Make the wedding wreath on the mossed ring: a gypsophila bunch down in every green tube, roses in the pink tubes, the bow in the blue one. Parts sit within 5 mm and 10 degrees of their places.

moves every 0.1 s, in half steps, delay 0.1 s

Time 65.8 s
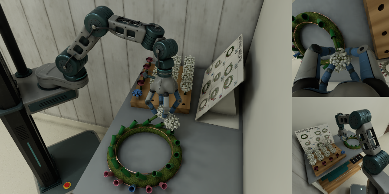C540 R512673428498597477599505510050t500466656i532500657m500535657r467500656e452593472

R480520499502500499500
R481516501
R490510502
R496504501
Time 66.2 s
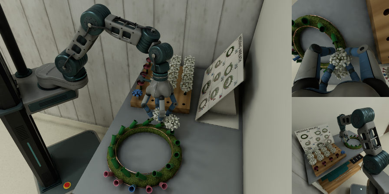C540 R508677428498597477599505510050t500466656i531500657m500535657r467500656e449590471

hold
hold
R500498500t500507498i488500495m500489496r509500497
Rt500499500i499500500m500501500r500500499
R500496500t500498500i502500500m500502500r498500500
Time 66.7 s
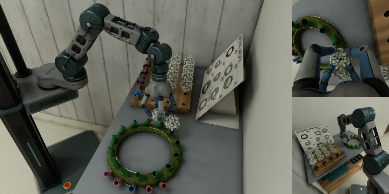C540 R508677428498597478599505510051t500466657i532500657m500536657r467500656e448590471

R501494502t500496500i504500500m500504500r496500500
R501490502t500490500i514500499m500510500r489500500
R501484504t500488500i515500499m500511500r488500500
R501468508t500492501i510500500m500507501r491500501
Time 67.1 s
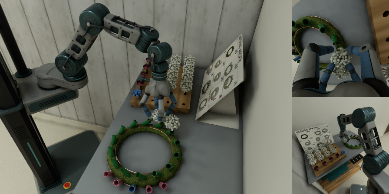C540 R508676428498597477599504510065t500458657i540500657m500543657r460500657e448590471

R500452517
R501442538499498496500
R502442559499494492500
R502450582498492488500e452466539
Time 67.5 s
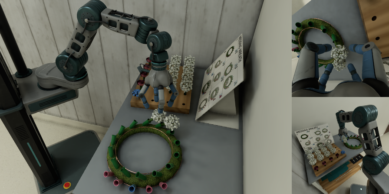C540 R508667432499597477599503511076t500453658i547500657m500548658r453500657e446588475

R502460599499490485500
R501470606499490485500
R502476610500490487500
R503482612500490487500
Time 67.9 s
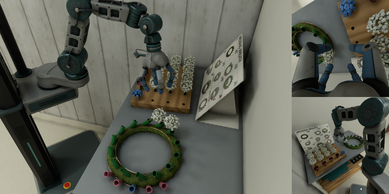C540 R509658455512596476598492518076t500453658i547500657m500548658r453500657e434581484

R503488612500490487500
R503492612500490487500
R503494612500490487500
R503496612498490488500
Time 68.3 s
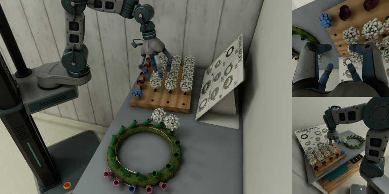C540 R510655478523594477595483525076t500453658i547500657m500548658r453500657e426578493

R503500612497490486500
R504504611497490486500
R504506611497490486500
R504510611497490486500
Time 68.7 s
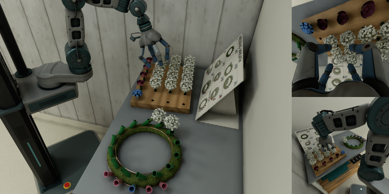C540 R510655501534591477591474532076t500453658i547500657m500548658r453500657e422577501

R503514612497490486500
R504518609497490486500
R505524607497490486500
R507530600496490484500
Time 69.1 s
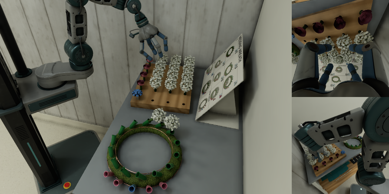C540 R511658522543587477586467538076t500453658i547500657m500548658r453500657e423577511

R505534590496490484500
R504536569497490486500
R505536549498490488500
R505532526499494492500
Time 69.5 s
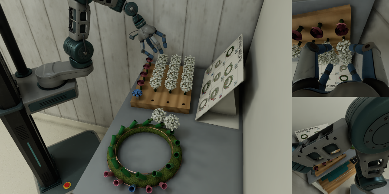C540 R513665542555581479579459546076t500453658i547500657m500548658r453500657e426579523

R504524511498498494500
R503514503499498498500
hold
R499500498
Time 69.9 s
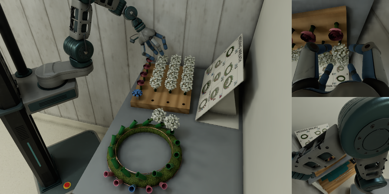C540 R514670545558579479577457548076t500453658i547500657m500548658r453500657e428580527

hold
hold
R509512497t500505500i495500500m500494500r505500500
R518524491
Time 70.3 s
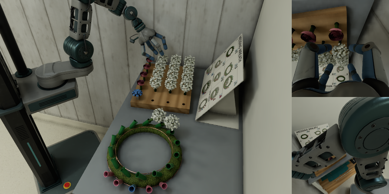C540 R514670544558579479576457548076t500453658i547500657m500547658r453500657e428580526

R522530490t500505500i495500500m500494500r505500500
R520528491t500506500i495500500m500494500r505500500
R516522492t500505500i495500500m500494500r505500500
R511514496t500506500i495500500m500494500r505500500
